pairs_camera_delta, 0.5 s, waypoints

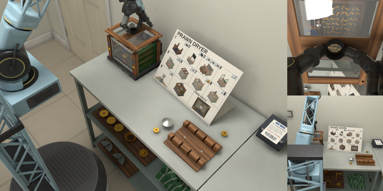R -55 -360 1456, 0 68 73, 74 -49 45, 35, tips 0 -31 175, 30 105 172, 0 27 177, -30 101 174. Camera 1066, 0 -67 -74

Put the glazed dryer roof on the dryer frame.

position x=+0 y=+7 z=+4 rotation rx=+0.7 ry=+0.1 rz=+0.5 grip=-14 thumb thumb_x=+0 thumb_y=+25 thumb_z=-9 index index_x=+0 index_y=+3 index_z=-3 middle middle_x=+0 middle_y=-38 middle_z=-16 ring ring_x=+0 ring_y=+6 ring_z=-4
